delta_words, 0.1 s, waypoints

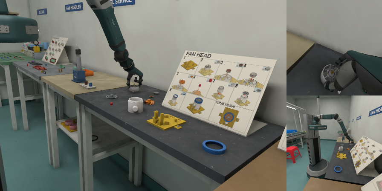R -43 307 1279, -13 96 25, 89 0 46, 36, tips 15 12 124, 16 81 125, 6 46 63. Base. Camera 343, 1 27 96, 100 -4 0

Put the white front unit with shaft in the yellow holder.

R up 14 ccw 1 close 15t500510499i500489499m500500500 B500500500
